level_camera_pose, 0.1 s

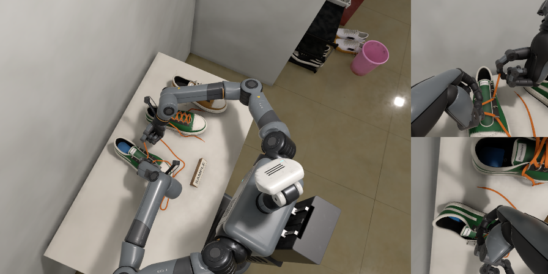R -128 1312 440, -64 32 -69, 28 94 18, 0, tips 17 41 108, 24 50 109, 6 45 64, -14 43 56. L -91 1331 357, 3 87 49, 97 10 -24, 0, tips 17 -39 107, 24 -50 108, 6 -44 69, -13 -41 61. Base. Camera 1452, 10 93 34, 99 -11 0
R468828360436532431528594518000t500500500i500500500m500500500r500500500 L477833339503587549597510476000t500500500i500500500m500500500r500500500 B500500500

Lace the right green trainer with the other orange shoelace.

R466825359443524421507597524000t501505497i500495497 Lt500499500i500502499m500500499
